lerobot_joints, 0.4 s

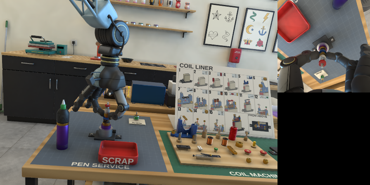R joints 32 52 39 95 -41 48 -100, 771 -60 74, 0 1 -100, -58 82 0, 17, tips 0 -24 157, 30 117 164, 0 16 158, -30 117 164. Torso joints 566. Base. Camera 579 -751 334, 39 89 -22, 92 -38 11
{"j1.pos": 31.7, "j2.pos": 51.6, "j3.pos": 39.2, "j4.pos": 95.1, "j5.pos": -41.0, "j6.pos": 48.5, "j7.pos": -100.1, "grip.pos": 11, "thumb_x.pos": 0.0, "thumb_y.pos": -24.1, "thumb_z.pos": 157.5, "index_x.pos": 30.3, "index_y.pos": 116.5, "index_z.pos": 163.6, "middle_x.pos": 0.0, "middle_y.pos": 16.0, "middle_z.pos": 158.3, "ring_x.pos": -30.3, "ring_y.pos": 117.1, "ring_z.pos": 163.6, "t1.pos": 566.2, "forward.pos": 0.0, "left.pos": 0.0, "turn_left.pos": 0.0}

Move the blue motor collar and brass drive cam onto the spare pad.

{"j1.pos": 32.2, "j2.pos": 50.8, "j3.pos": 40.2, "j4.pos": 95.0, "j5.pos": -40.6, "j6.pos": 49.6, "j7.pos": -100.4, "grip.pos": 1, "thumb_x.pos": 0.0, "thumb_y.pos": -11.6, "thumb_z.pos": 152.0, "index_x.pos": 30.3, "index_y.pos": 103.8, "index_z.pos": 172.3, "middle_x.pos": 0.0, "middle_y.pos": -0.9, "middle_z.pos": 149.8, "ring_x.pos": -30.3, "ring_y.pos": 106.0, "ring_z.pos": 171.4, "t1.pos": 566.4, "forward.pos": 0.2, "left.pos": 0.0, "turn_left.pos": 0.0}
